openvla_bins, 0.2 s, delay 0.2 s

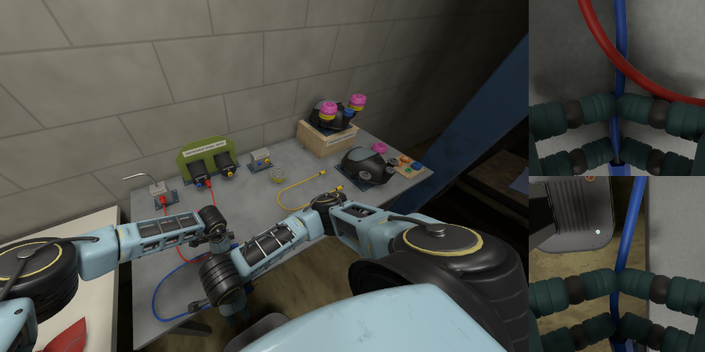R -82 346 493, 0 69 73, -40 -67 63, 0, tips 19 -6 108, 19 7 108, -19 9 109, -19 -9 109. L -148 277 653, 0 69 73, -24 -71 67, 0, tips 19 6 107, 19 -7 107, -19 -8 108, -19 9 108. Base. Camera 672, 0 -69 -73

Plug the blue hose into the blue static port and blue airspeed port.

128 128 128 128 128 128 0 128 128 128 128 128 128 128 128 128 128 128 128 128 127 126 128 128 128 0 128 128 128 128 127 129 128 128 129 128 129 129 128 128 128
